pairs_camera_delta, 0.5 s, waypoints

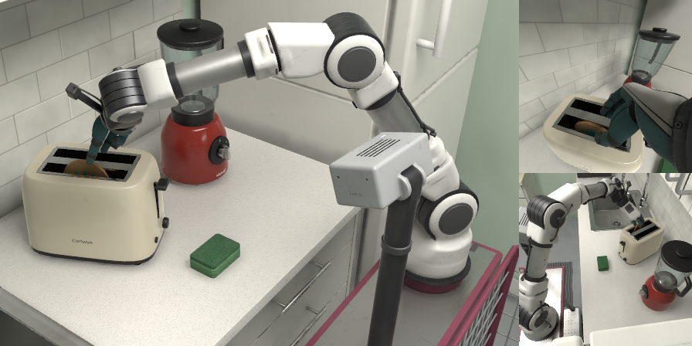R -314 -42 1326, -48 71 51, 16 -50 85, 36, tips 15 22 125, 24 71 126, 6 73 125, -10 40 66. Camera 1841, 2 -84 -54

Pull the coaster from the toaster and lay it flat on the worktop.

position x=-14 y=-3 z=+2 rotation rx=+2.3 ry=+0.0 rz=-1.7 grip=-12 thumb thumb_x=+0 thumb_y=+6 thumb_z=-1 index index_x=+0 index_y=-4 index_z=+0 middle middle_x=+0 middle_y=-5 middle_z=+0 ring ring_x=+0 ring_y=+0 ring_z=+0
